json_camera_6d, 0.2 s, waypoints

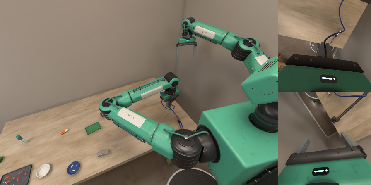R 351 -288 994, 11 83 55, -99 7 9, 110. L 200 84 884, 8 75 66, 89 -35 28, 5. Camera 1738, -8 -75 -66
{"right": {"position": [0.351, -0.288, 0.994], "rotation": [-0.039, 0.556, -0.830, -0.993, 0.068, 0.092], "gripper": 0.110}, "left": {"position": [0.200, 0.084, 0.884], "rotation": [-0.440, -0.565, 0.698, 0.894, -0.349, 0.282], "gripper": 0.005}}

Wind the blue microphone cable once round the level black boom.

{"right": {"position": [0.351, -0.288, 0.994], "rotation": [-0.037, 0.557, -0.829, -0.993, 0.069, 0.091], "gripper": 0.110}, "left": {"position": [0.166, 0.128, 0.898], "rotation": [-0.442, -0.564, 0.698, 0.893, -0.348, 0.284], "gripper": 0.000}}
